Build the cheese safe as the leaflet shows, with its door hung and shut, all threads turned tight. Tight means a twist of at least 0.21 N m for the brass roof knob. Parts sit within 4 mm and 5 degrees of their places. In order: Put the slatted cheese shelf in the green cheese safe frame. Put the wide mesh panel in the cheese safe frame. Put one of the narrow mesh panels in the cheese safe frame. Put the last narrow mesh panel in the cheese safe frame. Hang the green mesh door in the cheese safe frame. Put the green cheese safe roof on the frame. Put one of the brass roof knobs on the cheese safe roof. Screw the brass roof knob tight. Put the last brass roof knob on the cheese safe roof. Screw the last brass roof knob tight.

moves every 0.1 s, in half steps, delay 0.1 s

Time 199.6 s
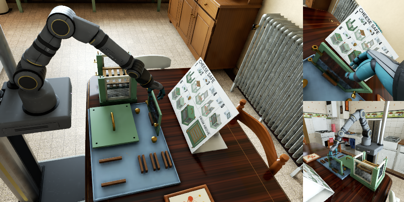C543 R518679441500600500597500526022t513522605i517557605m503557605e431585425

R500514500
hold
hold
hold
Rt500506500i501497500m500496501
Rt500505500
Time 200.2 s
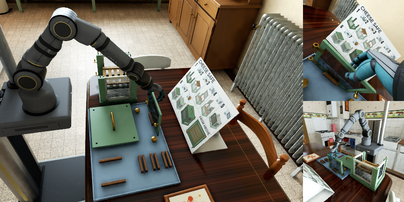C543 R518682441500600500597500526022t513522605i517556605m503556605e433586424

Rt500506500i501497500m500496500
Rt500506499i500497500m500494498
Rt500507499i500497500m500494498
Rt501506499i500497500m500495498
Rt501506500i500497500m501495499
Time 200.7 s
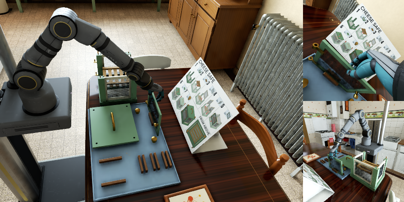C543 R518682441500600500597500526007t513531604i518551605m503549604e433586424

Rt500506499i500497500
Rt500507499i500496500
Rt500510497i499496499
Rt500511496i499495498
Rt499510497i499494498
hold
R501496499
R501478499
R501454499500502500500
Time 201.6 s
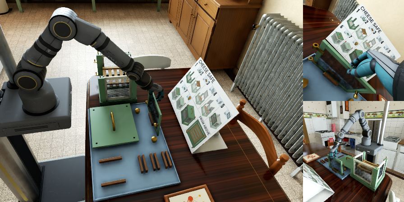C543 R518682441500600500597500526004t513532605i518549605m504549605e433586424

R500420500
R500392500
R500368500
R499356499
R499352499
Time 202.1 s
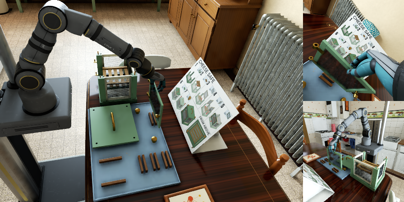C543 R518663441500600500597500525004t513532605i518549605m504549605e424580426

R493352502
R472362512
R444378527
R409416544
R384454556499502501500
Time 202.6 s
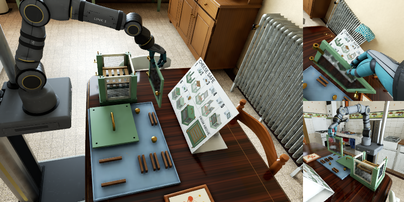C543 R513630443500600500597500525004t513532605i518549605m504549605e411575424

R372482563
R368494568500502500500
R366500566501502501500
R366502566
R366502566499502501500
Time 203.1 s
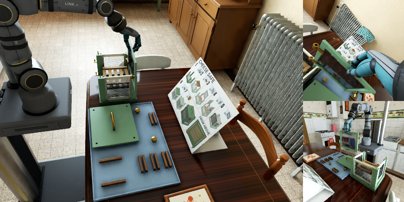C543 R484624457501600500597499523004t513532605i518549605m504549605e389572413

R366502566499502501500
R365502568
R365502568500502503500
R366502569
R369506566500502503500
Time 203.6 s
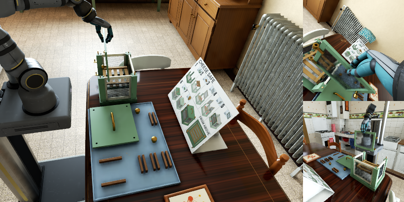C543 R453623473501600500598499521004t513532605i518549605m504549605e376575406

R373524565499502501500
R387552559
R422592542
R461624524500502503500
R490644510500502503500
